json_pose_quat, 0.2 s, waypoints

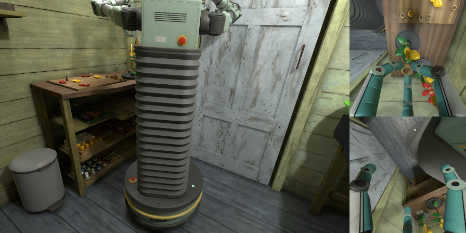R 239 -138 1171, 0 0 -100, 0 100 0, 142, tips 0 -82 147, 71 41 147, -71 41 147. L 518 368 1139, 0 0 -100, -9 100 0, 21, tips 0 17 146, 16 -9 146, -17 -10 146. Base. Camera -997 -95 1117, 92 5 -39, 8 -100 6
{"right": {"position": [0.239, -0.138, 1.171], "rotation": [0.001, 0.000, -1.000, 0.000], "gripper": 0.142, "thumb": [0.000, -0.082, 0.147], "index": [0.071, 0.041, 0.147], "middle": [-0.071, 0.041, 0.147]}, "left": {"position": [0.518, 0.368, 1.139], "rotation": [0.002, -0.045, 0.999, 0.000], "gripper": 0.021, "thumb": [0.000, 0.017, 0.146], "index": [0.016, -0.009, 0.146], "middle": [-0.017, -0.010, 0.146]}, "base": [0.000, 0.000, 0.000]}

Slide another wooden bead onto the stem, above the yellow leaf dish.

{"left": {"position": [0.517, 0.368, 1.131], "gripper": 0.006, "thumb": [0.000, 0.010, 0.143], "index": [0.006, -0.004, 0.141], "middle": [-0.008, -0.004, 0.141]}}
